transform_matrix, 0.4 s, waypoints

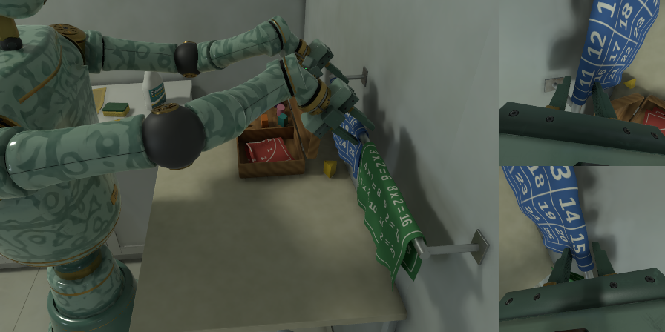R 712 -64 325, 76 0 -65, 65 0 76, 35. L 714 145 329, 76 -2 -65, -65 1 -76, 36. Base. Camera 437 -788 805, 4 80 -60, 100 -8 -4
right matrix: 0.001 0.648 0.762 0.712 1.000 -0.003 0.001 -0.064 0.003 0.762 -0.648 0.325; gripper: 0.035
left matrix: -0.019 -0.648 0.761 0.714 -1.000 0.007 -0.018 0.145 0.007 -0.761 -0.648 0.329; gripper: 0.036
base: 0.000 0.000 0.000

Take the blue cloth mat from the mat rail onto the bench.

right matrix: 0.001 0.648 0.762 0.713 1.000 -0.003 0.001 -0.064 0.003 0.762 -0.648 0.327; gripper: 0.029
left matrix: -0.018 -0.647 0.763 0.714 -1.000 0.005 -0.020 0.145 0.009 -0.763 -0.647 0.329; gripper: 0.030
